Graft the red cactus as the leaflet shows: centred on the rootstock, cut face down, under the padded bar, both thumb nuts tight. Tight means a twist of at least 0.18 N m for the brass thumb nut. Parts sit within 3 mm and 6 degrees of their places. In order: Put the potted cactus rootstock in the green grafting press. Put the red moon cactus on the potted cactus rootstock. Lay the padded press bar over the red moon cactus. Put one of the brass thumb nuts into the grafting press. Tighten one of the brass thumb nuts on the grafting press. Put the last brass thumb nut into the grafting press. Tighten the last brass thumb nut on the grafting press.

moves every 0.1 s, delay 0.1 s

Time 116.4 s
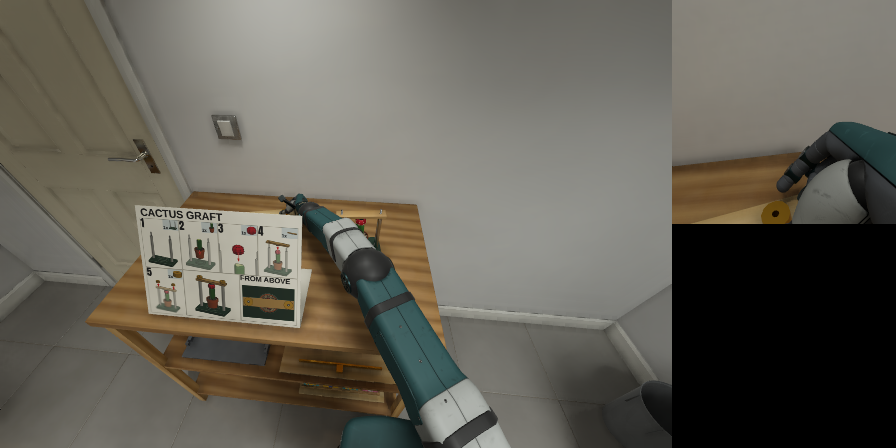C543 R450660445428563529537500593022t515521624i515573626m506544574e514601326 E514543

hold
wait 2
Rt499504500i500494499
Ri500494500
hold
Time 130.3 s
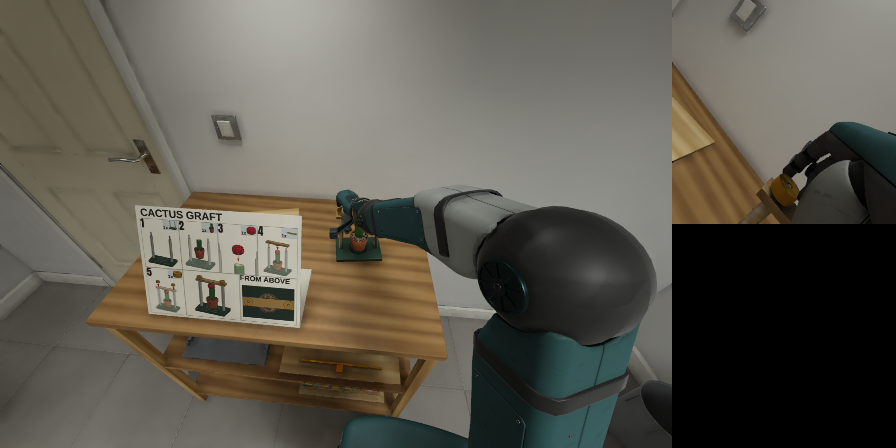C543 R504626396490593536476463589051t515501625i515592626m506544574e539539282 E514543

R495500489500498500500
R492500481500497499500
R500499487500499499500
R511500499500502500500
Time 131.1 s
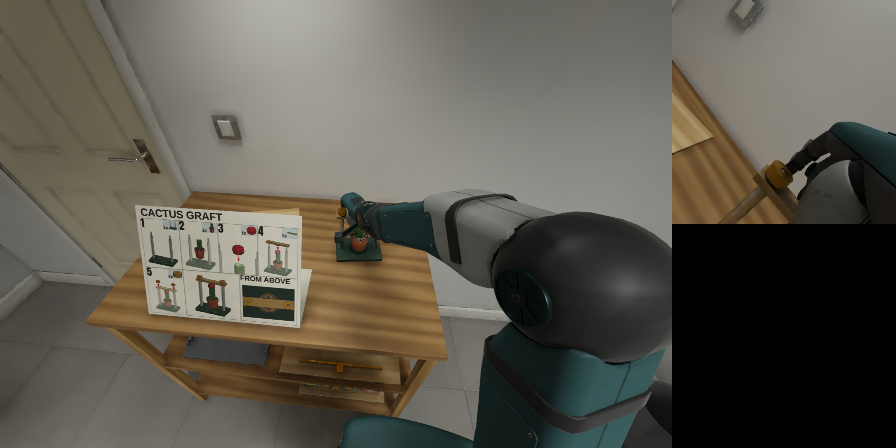C543 R508626393491593536477462590052t515501625i515593625m506544574e541538279 E514543

R481501500500497500500i500499500
R486500486500497500500
R500498487500499500500i500501500
R511500498500502500500i500501500
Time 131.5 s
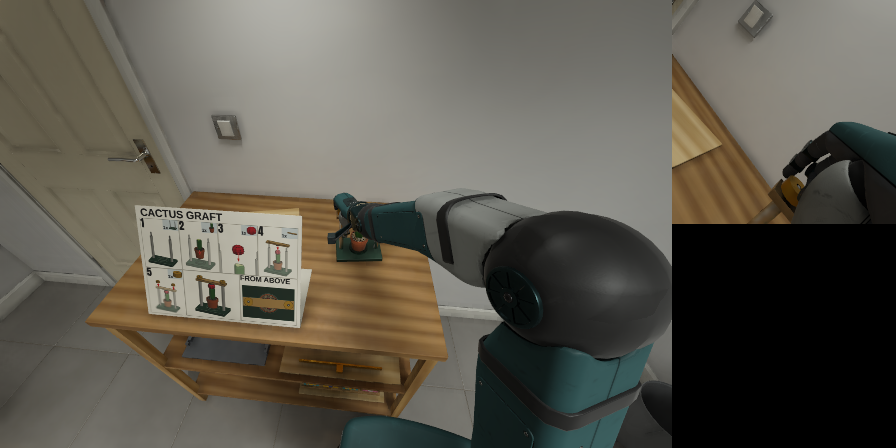C543 R502626391489593536473462589051t515501625i515591625m506544574e539538279 E514543

R518501505500504500500
R519500505500504501500
R505499508500502501500i498496500
R488500511500498500500
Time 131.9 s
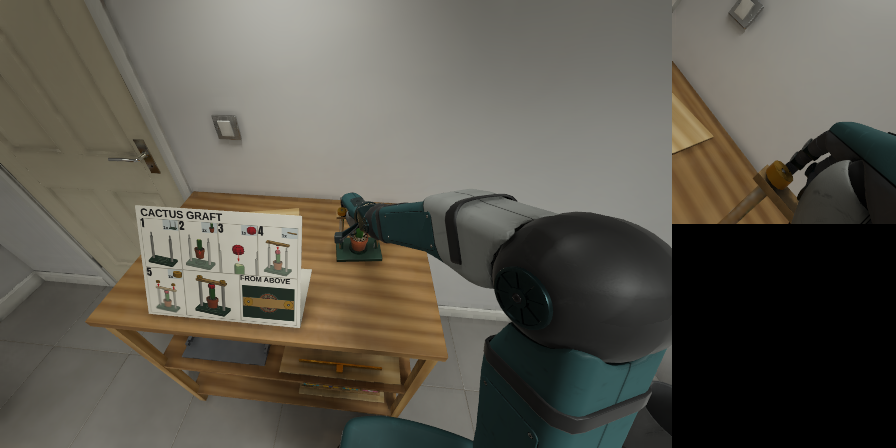C543 R508626393491593536477462590052t515501625i515594625m506544574e541538279 E514543

R481501500500496499500i500499500
R487501486500497500500
R500498487
R511499498500502500500
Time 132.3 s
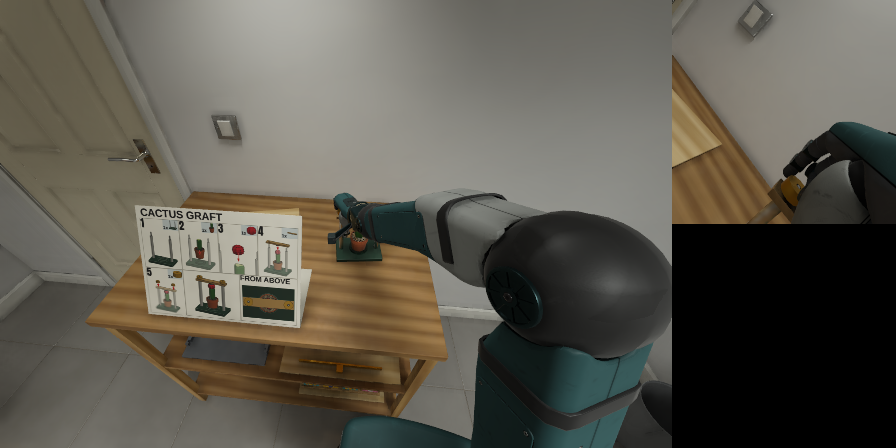C543 R502626392489593536473462589051t515501625i515592625m506544574e539538279 E514543

R518501505500504500500
R519500505500504500500
R505500508500501500500
R488500510500498500500i499496501
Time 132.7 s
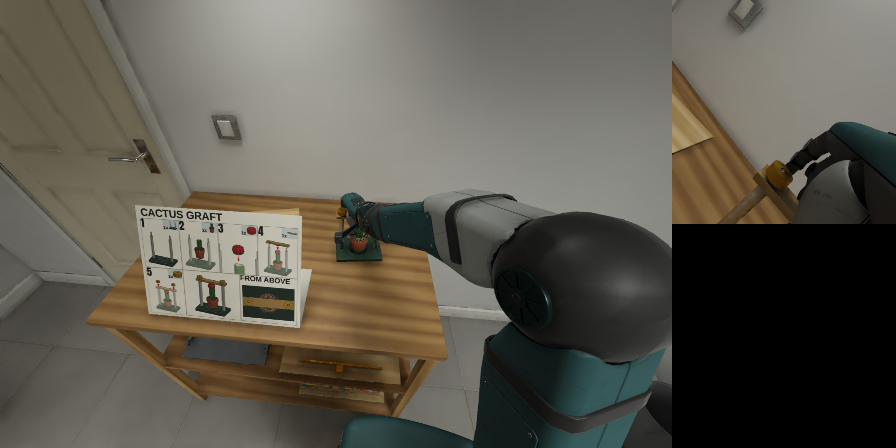C543 R508626393491593537477462590052t515501625i515593625m506544574e541538279 E514543

R481500500500497500500i500499500
R487500486500497500500
R500499487500499500500
R511500498500502500500
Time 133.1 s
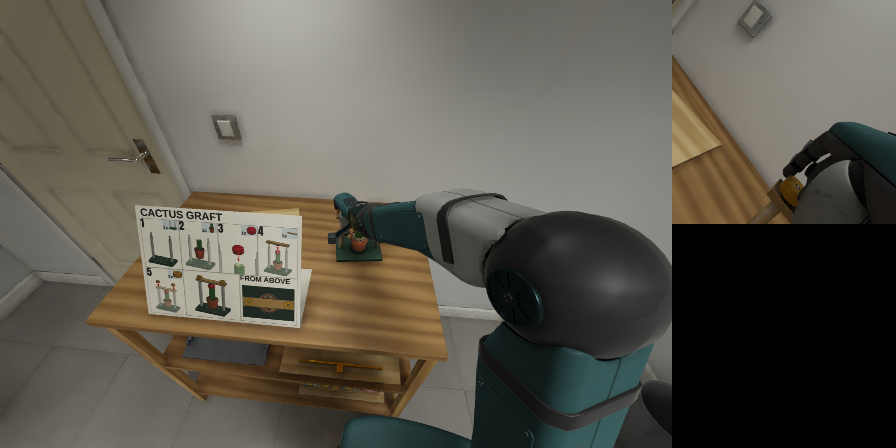C543 R502626392490593536474462589051t515501625i515591625m506544574e540538279 E514543

R517500505500504500500
R518500505500504501500
R505500508500501500500
R489500511500498500500i499496501
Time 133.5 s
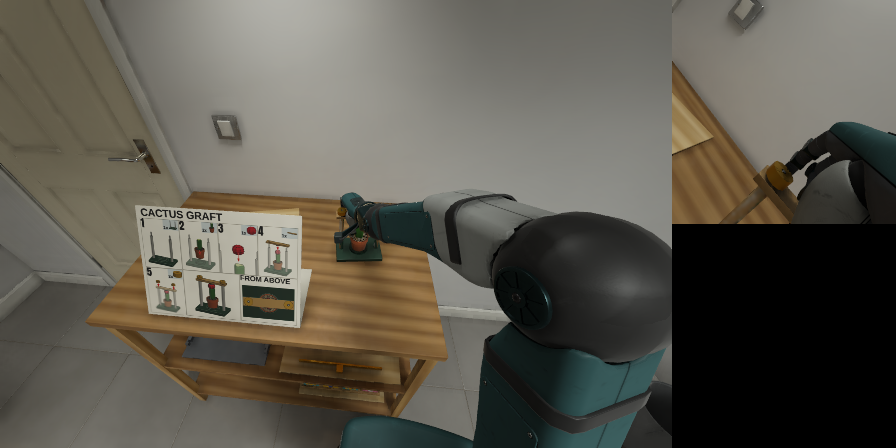C543 R507626393491593537477462590052t515501625i515593625m506544574e541538279 E514543

R482500500500497500500
R487500485500497500500i500500501
R499499487500499500500i500501500
R510500498500502500500
